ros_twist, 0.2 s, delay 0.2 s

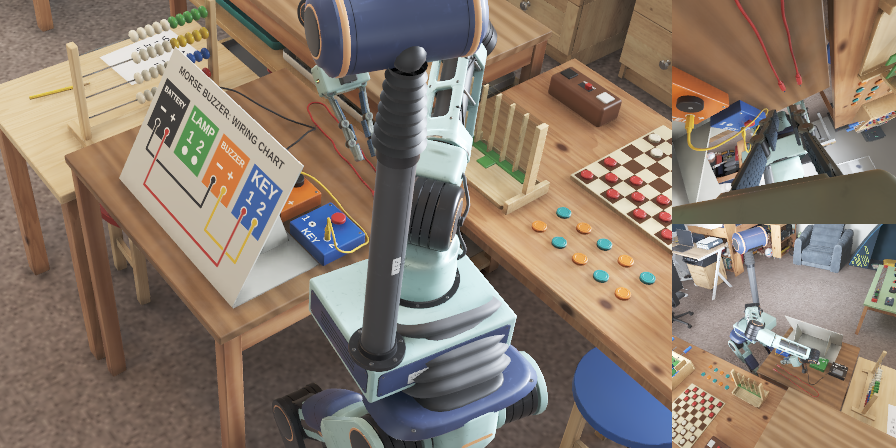R 399 -107 821, -71 -2 -70, -7 -99 9, 22. Base. Camera -929 705 2110, 63 -36 -69, -46 -89 4

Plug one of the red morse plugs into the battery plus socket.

twist: {linear: {x: -0.017, y: -0.007, z: -0.049}, angular: {x: 0.03, y: -0.02, z: -0.01}}
gripper: {position: 0.022}
cmd_vel: {linear: {x: 0.000, y: 0.000}, angular: {z: 0.00}}
